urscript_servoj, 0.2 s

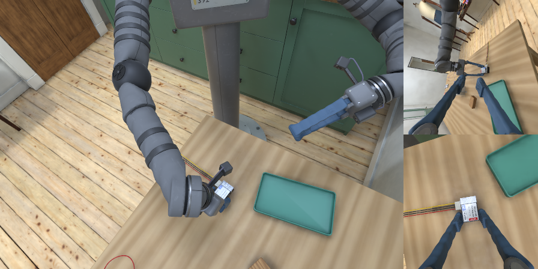R joints 70 6 -69 37 -135 112 -147, 626 -56 20, -26 22 -94, 66 75 0, 40. L joints 31 49 -24 106 127 -74 74, 540 155 219, 23 -88 -41, -31 33 -89, 28. Camera 840 -19 718, -53 -10 -84, 2 99 -13
servoj([1.2182, 0.0969, -1.2080, 0.6483, -2.3492, 1.9533, -2.5653]) # right
rq_move(173) # right
servoj([0.5476, 0.8585, -0.4266, 1.8487, 2.2137, -1.2894, 1.2967]) # left
rq_move(197) # left

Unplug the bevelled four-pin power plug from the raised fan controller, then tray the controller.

servoj([1.2239, 0.1037, -1.2095, 0.6639, -2.3485, 1.9635, -2.5603]) # right
rq_move(194) # right
servoj([0.5523, 0.8540, -0.4317, 1.8498, 2.2071, -1.2908, 1.2971]) # left
